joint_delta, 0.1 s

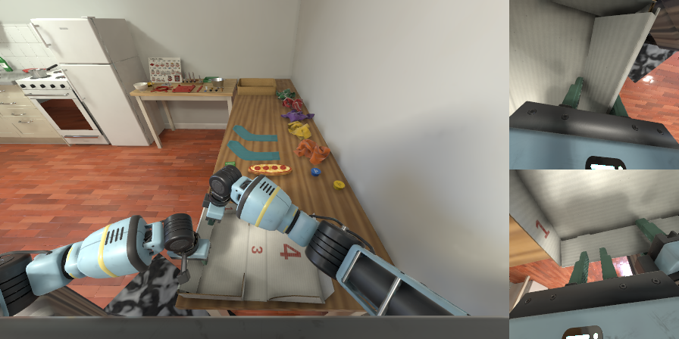R joints 63 -9 -59 66 49 -84 -28, 458 151 104, 2 35 -94, -100 4 -1, 22. L joints 56 45 -77 116 52 -85 66, 346 192 23, 4 0 -100, 5 100 0, 40. Torso joints 505. Base. Head 0 41. Camera 115 -1 638, 75 0 -66, 0 -100 0

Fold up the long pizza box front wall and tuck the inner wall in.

R539523433500569541528500 L494499496496494507501493 B500500500 E500500
